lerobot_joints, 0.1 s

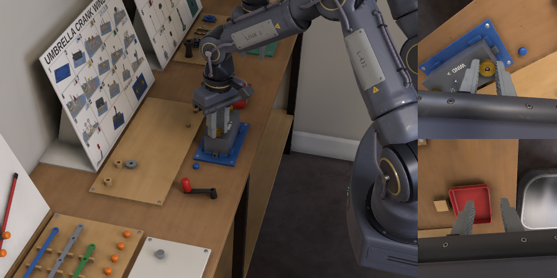R joints 19 32 5 89 -27 56 -91, 493 -353 110, 0 0 -100, -100 -3 0, 38. L joints -54 68 -44 78 27 57 157, 498 -48 70, -1 0 -100, 57 82 -1, 23. Torso joints 464. Base. Camera 147 1218 1010, 23 -77 -59, -96 -29 1
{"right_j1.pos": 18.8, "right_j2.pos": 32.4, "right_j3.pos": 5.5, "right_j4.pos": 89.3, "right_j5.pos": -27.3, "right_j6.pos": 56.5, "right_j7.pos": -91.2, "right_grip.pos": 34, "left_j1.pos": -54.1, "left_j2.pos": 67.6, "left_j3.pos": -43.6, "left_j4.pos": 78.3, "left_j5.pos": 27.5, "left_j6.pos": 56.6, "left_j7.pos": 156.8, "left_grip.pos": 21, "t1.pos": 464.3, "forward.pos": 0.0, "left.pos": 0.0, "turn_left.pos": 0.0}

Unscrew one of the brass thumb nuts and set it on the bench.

{"right_j1.pos": 18.8, "right_j2.pos": 32.5, "right_j3.pos": 5.5, "right_j4.pos": 89.2, "right_j5.pos": -27.3, "right_j6.pos": 56.5, "right_j7.pos": -91.2, "right_grip.pos": 34, "left_j1.pos": -55.5, "left_j2.pos": 68.8, "left_j3.pos": -46.1, "left_j4.pos": 78.3, "left_j5.pos": 29.9, "left_j6.pos": 57.3, "left_j7.pos": 166.5, "left_grip.pos": 12, "t1.pos": 464.3, "forward.pos": 0.1, "left.pos": -0.1, "turn_left.pos": 0.0}
